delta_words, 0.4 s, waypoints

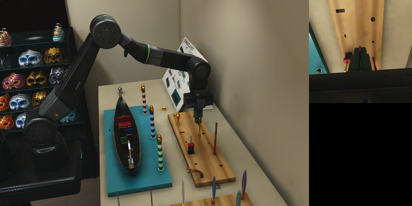R 147 673 1024, 1 100 -4, 99 -1 17, 2. Base. Camera 805, -2 50 87, 100 5 0

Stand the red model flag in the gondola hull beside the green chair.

R left 142 up 20 near 35 tipaway 1 close 2
